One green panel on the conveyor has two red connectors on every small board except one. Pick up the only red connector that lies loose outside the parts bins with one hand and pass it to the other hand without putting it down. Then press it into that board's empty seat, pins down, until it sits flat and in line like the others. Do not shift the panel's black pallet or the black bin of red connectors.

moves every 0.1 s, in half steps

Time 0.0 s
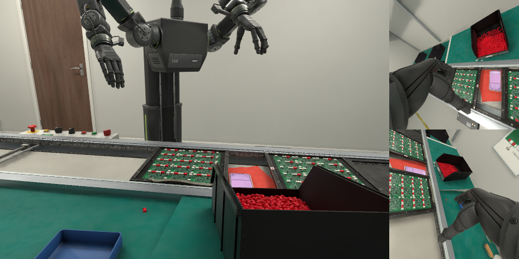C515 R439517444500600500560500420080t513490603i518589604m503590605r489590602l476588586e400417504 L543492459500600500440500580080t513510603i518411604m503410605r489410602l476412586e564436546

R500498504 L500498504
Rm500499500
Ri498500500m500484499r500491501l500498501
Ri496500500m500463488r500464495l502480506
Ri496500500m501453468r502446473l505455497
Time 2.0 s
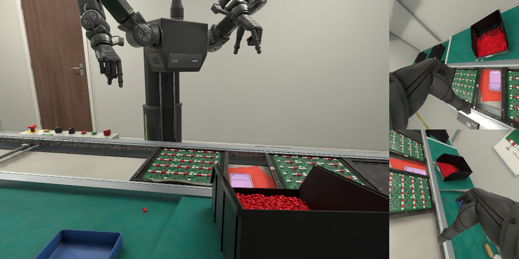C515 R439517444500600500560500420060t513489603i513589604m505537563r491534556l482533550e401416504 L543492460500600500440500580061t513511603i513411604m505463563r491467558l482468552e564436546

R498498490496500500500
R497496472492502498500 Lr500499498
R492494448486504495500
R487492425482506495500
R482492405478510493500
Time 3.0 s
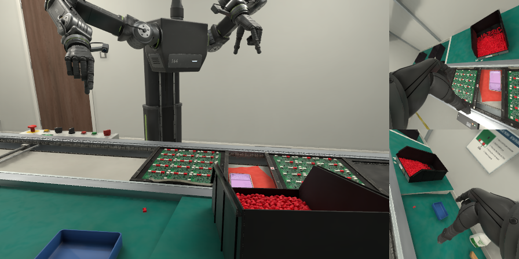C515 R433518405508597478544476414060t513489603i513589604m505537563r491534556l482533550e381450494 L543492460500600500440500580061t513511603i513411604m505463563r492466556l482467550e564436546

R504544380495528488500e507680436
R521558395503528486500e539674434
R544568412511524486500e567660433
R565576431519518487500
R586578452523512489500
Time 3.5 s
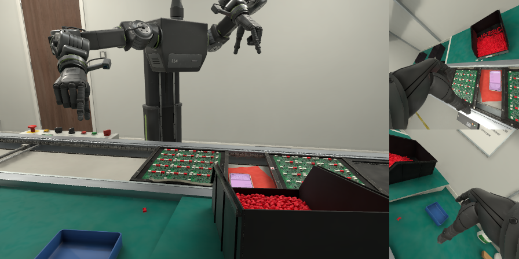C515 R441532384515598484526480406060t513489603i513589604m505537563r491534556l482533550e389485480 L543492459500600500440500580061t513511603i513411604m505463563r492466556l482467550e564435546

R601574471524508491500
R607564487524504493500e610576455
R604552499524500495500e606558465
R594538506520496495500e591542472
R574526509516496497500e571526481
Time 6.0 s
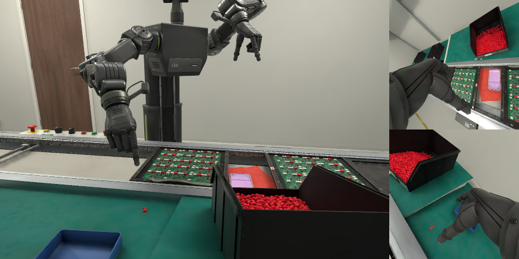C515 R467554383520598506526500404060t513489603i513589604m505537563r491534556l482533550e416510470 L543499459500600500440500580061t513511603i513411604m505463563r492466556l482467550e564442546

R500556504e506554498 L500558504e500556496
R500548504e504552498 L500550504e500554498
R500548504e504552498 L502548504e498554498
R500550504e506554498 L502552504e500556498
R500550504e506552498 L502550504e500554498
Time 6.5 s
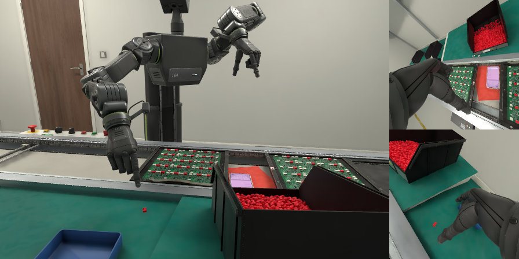C515 R467566383520598506526500404060t513489603i513589604m505537563r491534556l482533550e417521470 L543511459500600500440500580061t513511603i513411604m505463563r492466556l482467550e564454546

R502546502e506550498 L500548504e498552498
R500542502e504548498 L500542504e498552498
R500532504e502544498 L500534504e496546500
Le498532498
hold
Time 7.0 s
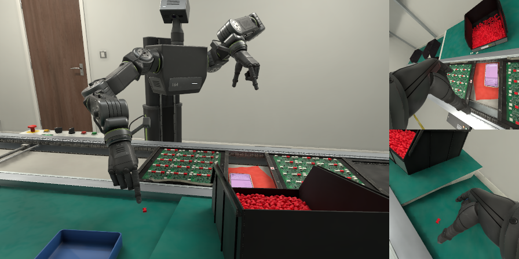C515 R467575383520598506526500403060t513489603i513589604m505537563r491534556l482533550e416531470 L543520460500600501440500580061t513511603i513411604m505463563r492466556l482467550e564463546

hold
hold
hold
R504504504t500502501i500498501
R506506504t500507501i500493501
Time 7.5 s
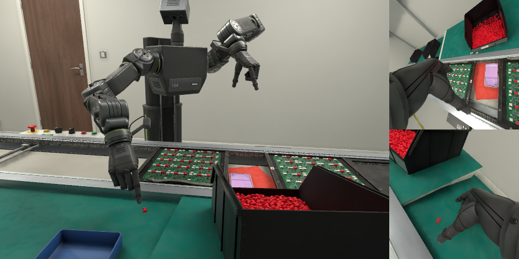C515 R467575383520598506526500404059t513490603i513588604m505537563r491534556l482533550e416532470 L543520460500600500440500580061t513511603i513411604m505463563r492466556l482467550e564464546

R508510506t500510499i500489497
R510512506t500512494i500488492
R510516508500502500500i500491489
R510518508i500492488
R510518506i500490493
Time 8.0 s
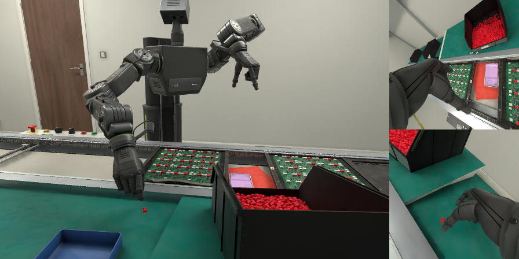C515 R469579384520598506525500403032t513508607i513569593m505537563r491534556l482533550e417533470 L543520460500600500440500580061t513511603i513411604m505463563r492466556l482467550e564464546

R510518506t499496490i501490496
R508518506t499500488i501495500
R504518506t500508491i501495500
R502518504t501511494i501496500
R502518502t501510497i500496500
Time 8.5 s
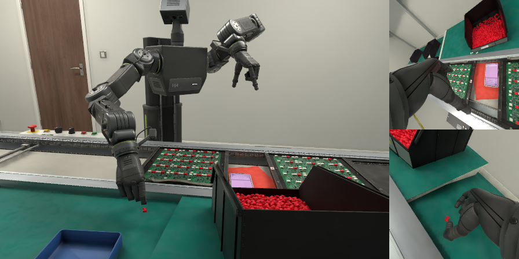C515 R470583385520598506525500403021t514514591i514559591m505537563r491534556l482533550e419535471 L543520460500600500440500580061t513511603i513411604m505463563r492466556l482467550e564464546

R502518502t500505499
R502520504
R502520504
R500518504t500502500
R500516504t501503500
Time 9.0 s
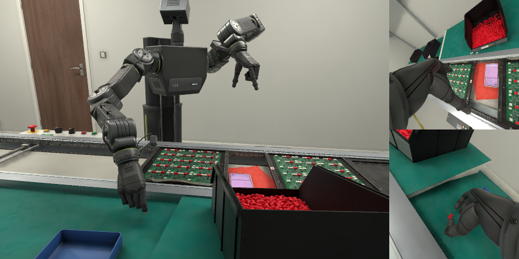C515 R470588385520598506525500403016t513519591i514558592m505537562r491534556l482533550e420537471 L543520460500600500440500580061t513511603i513411604m505463563r492466556l482467550e564464546

R500514504t500501500i500497499
R500512502t500504499i501494498m500500498r500500498l501500499
R500510502t500501500i500499500m501500500r501500500l501500500
R500508502i500502500m500500501r500500501
Ri499503501m500500501r500500501l500500501
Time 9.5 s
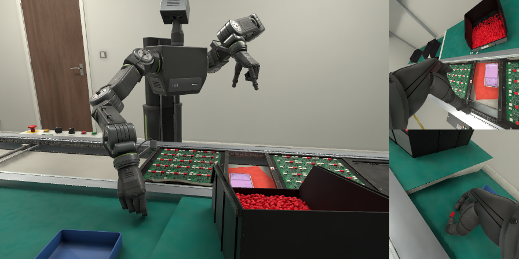C515 R470591385520598506525500403012t514521590i514556591m505537562r492534556l482533550e422538471 L543520460500600500440500580061t513511603i513411604m505463563r492466556l482467550e564464546

R500502504
hold
hold
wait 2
R500500502
R500502502t500503500i500497500
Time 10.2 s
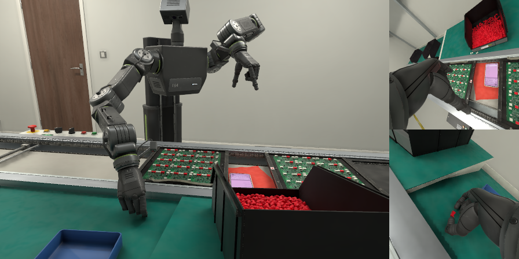C515 R470592385520598506525500403013t514521590i514557592m505537562r492534556l482533550e422538471 L543520460500600500440500580061t513511603i513411604m505463563r492466556l482467550e564464546

Rt501505500i501495500
R500498504
Ri501495500
Rt500502500i500495500
Rt500502500i500495500
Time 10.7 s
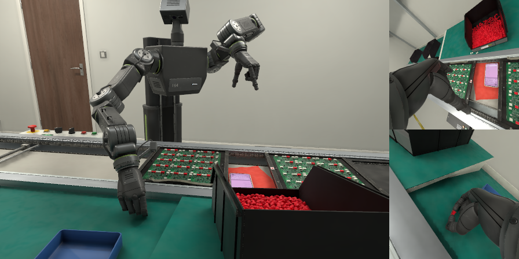C515 R470592385520598506525500403004t515526590i515550592m505536562r492534556l482533550e422538471 L543520460500600500440500580061t513511603i513411604m505463563r492466556l482467550e564464546

Rt500502500i501495500
R500500502t500501500i500499500
Rt500500499i500498499m500500499r500500499l500500499
Rm500500498r500500498l500500498
R502498504t500502499i500497499m500500497r500500497
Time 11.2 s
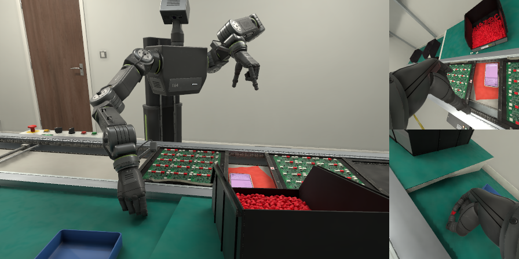C515 R470592385520598506525500403003t515526590i515548592m505537561r492534554l482533549e422538471 L543520460500600500440500580061t513511603i513411604m505463563r492466556l482467550e564464546

Rl500500498
R500498504
hold
hold
R500490502 L502498506492502502500t500497501i500503501
R500480502 L502496508486506505500t500492501i500508501
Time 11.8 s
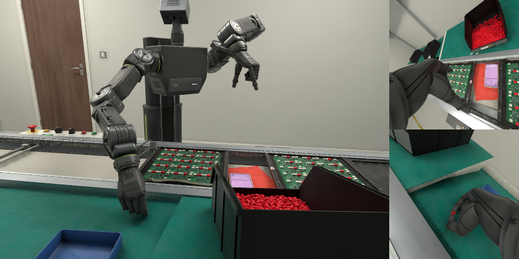C515 R470592385520598506525500403003t515526590i515548592m505536559r492534553l482533547e422538471 L543520460500600498440501580058t513509604i513413604m505463563r492466556l482467550e564464546

R500460502504500494500 L503492514476510507500t500490498i500511496
R502440504511500488500 L505490518469514511500t500489493i500512491
R506418510519500481500 L505488522463516512500t500489488i500511487
R513402521525500475500 L505490522463518512500t500490488i500510490
R526400535529502471500 L503490522463518512500t501488492i501510495
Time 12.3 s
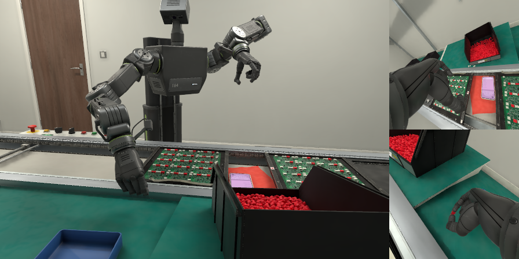C515 R472576387532593517526509404003t515526590i515547592m505536559r492534553l482533547e419534470 L544518462491596474449518584030t513491593i513433592m505463563r492466556l482467550e575463556

R536408548533502470500 L503490522463518514500t501489497i501510499
R545416558533500470500 L503490522461516514500t501490499i501511500
R551422566533500470500 L505492520461516514500t501490500i501505500
R557428571533500470500 L505492520463516512500t500494500i500503500
R559432575533500470500e490498504 L505492520463518512500t500501499i501504498m500500499r500500499l500500499
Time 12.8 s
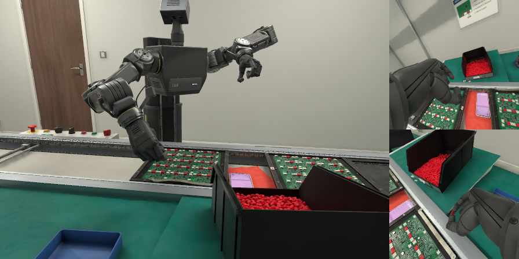C515 R483558400551577537528526408003t515526590i515547592m505536559r492534553l482533547e416532470 L544516465477584451457537582011t514477591i514443592m505463562r492466556l482467550e587472566

R559434575534500468500e486490499 L503492520461518512500t499505500i500502500m501500500r500500499
R559436577534500468500e486492501 L503494518461518514500t500499500i500502500r501500500
R559440577533500470500 L501494518463518514500r500500501e542606538
R559442575533500470500 L499494516465518512500e537664532
R561442575533500470500 L501496516463516512500t501495498i501506498m500500499r500500499e517720529
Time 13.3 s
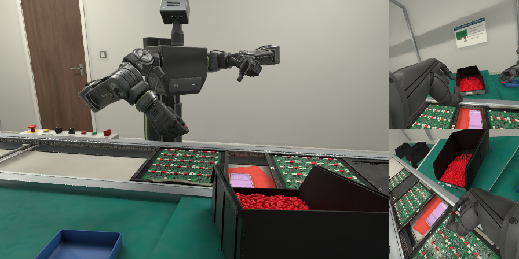C515 R497544417567553553535540415003t515526590i515547592m505536559r492534553l482533547e413531471 L543513468462565435464555576009t514477591i515446591m506463562r492466556l482467550e596493574

R563442577533502470500 L509496514461514512500t501500500i500500501m499500500r500500499e491738530
R564440579533502470500 L515496515461514514500t501500500i500499500e467716530
R564440581534500468500 L513496515459514514500t500501501r500500501e453676528
R564440583534500468500 L507496512459514514500e447640522
R564440583534500468500 L504496508459514514500e447610514
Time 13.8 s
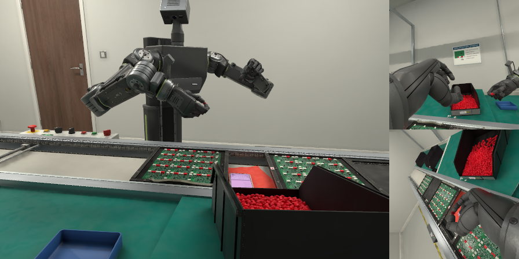C515 R511530434576522561545550426003t515526590i515547592m505536559r492534553l482533547e414535473 L544511471448541425466571562008t515476591i515446591m505463562r492466556l482467550e592534581

R564440581534502468500 L500496504459516514500e450590506
R564442581536500468500 L496496502461516514500
R564442581534500468500 L490498494461516514500
R564442581534500468500 L483498485461516514500
R557448575529502471500 L473500475465514512500
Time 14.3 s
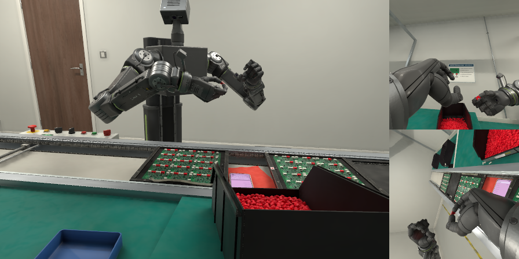C515 R526517451578487562557555439003t515526590i515547592m505536559r492534553l482533547e419542475 L542510469436513424465583543009t515476591i515446591m505463562r492466556l482467550e582549580

R547454562525502475500 L465500468471512511500e454526450
R534466546519500483500 L465502468480508507500e466512452
R524478533513500489500 L473500473486506505500e478502461
R513488521 L485498485492502504500e487500475
R508492510502500496500 L492498494e495498488
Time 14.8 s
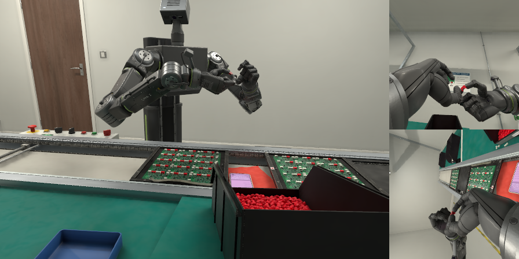C515 R532510459576472559563556445003t515526590i515547592m505536559r492534553l482533547e424546476 L536510463432500427464587534009t515476591i515446591m505463562r492466556l482467550e575553571

R502496506
hold
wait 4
L500498506
hold
hold
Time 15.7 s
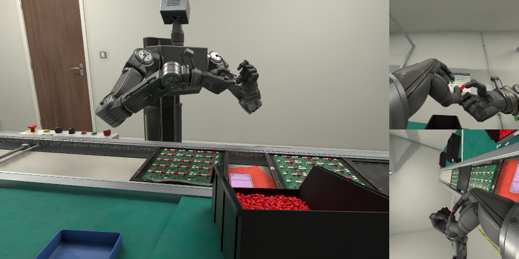C515 R532510459576472559563555446003t515526590i515547592m505536559r492534553l482533547e424546476 L536510463432500427463587534009t515476591i515446591m505463562r492466556l482467550e574553571

hold
L494498496500508502500
L490498490502514506500
L487500485504518506500e523460475
L487500485504518506500e521458475
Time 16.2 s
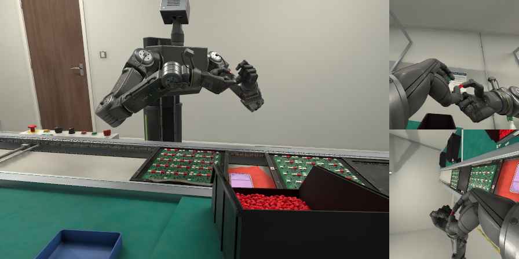C515 R532510459576472559563555446003t515526590i515547592m505536559r492534553l482533547e424546476 L534510461426499433464585538009t515476591i515446591m505463562r492466556l482467550e576549568

L489500487502512504500e515468479
L488498489e505480482
L488498493
L490498496
hold
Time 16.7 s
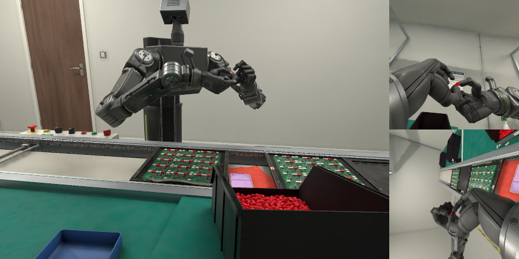C515 R532510459576472559563555446003t515526590i515547592m505536559r492534553l482533547e424546476 L531510459423498436464584540009t515476591i515446591m505463562r492466556l482467550e578545565

Le506490496
L500498502
hold
hold
hold
L498498500
